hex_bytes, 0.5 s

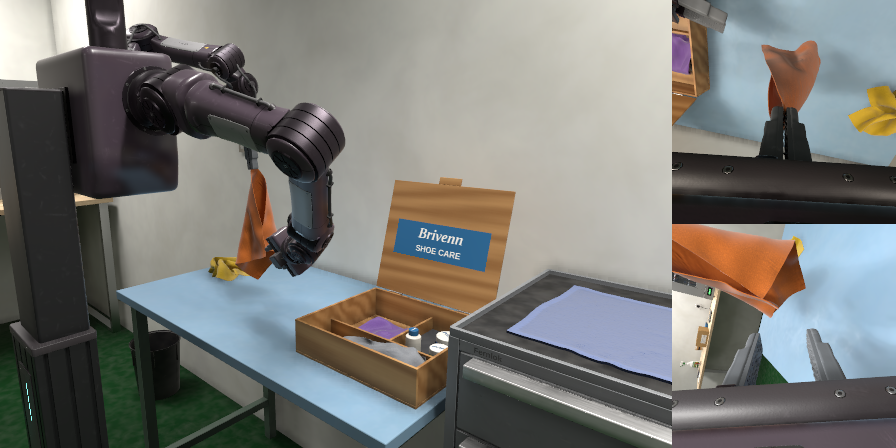R -152 331 1155, -45 36 82, 56 83 -6, 43. L -229 116 1315, 10 99 -7, -76 13 63, 2. Base. Camera 523, 0 21 98, 100 0 0

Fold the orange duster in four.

7B57BE8AD86486735BA1E8097F180380D81493BFFF800800800
